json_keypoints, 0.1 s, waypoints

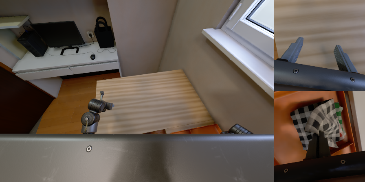R 118 -587 119, -32 -18 -93, -94 -4 33, 3. L 419 234 146, 42 -3 -91, -17 -98 -5, 70. Base. Head 0 58. Camera 119 0 844, 53 0 -85, 0 -100 0
{"right": {"points": [156.8, -566.0, 230.2, 129.1, -587.0, 114.8, 107.6, -587.9, 122.4]}, "left": {"points": [369.0, 237.1, 254.9, 411.3, 189.3, 143.8, 427.1, 277.8, 148.1]}, "base": [0.0, 0.0, 0.000], "head": [0.000, 1.014]}

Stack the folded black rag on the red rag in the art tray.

{"right": {"points": [165.4, -565.8, 222.6, 132.6, -587.8, 108.6, 109.7, -588.6, 118.0]}, "left": {"points": [369.2, 237.1, 254.3, 411.2, 189.1, 143.1, 427.0, 277.7, 147.4]}, "head": [-0.009, 1.012]}
